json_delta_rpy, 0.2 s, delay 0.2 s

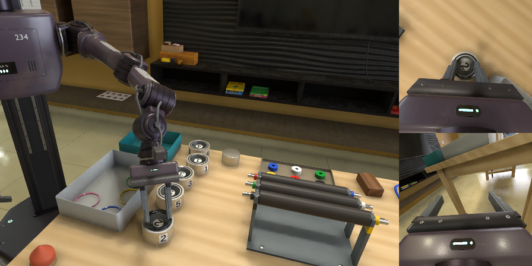R 398 -144 664, 37 93 -7, 90 -38 -21, 110. L 775 192 806, 50 -17 -85, -32 -95 0, 41. Camera 1235 -18 1283, -73 51 -46, 55 83 4

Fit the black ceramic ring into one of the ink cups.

{"left": {"position": {"x": 0.2, "y": 0.6, "z": -1.3}, "grip": 0.39}}
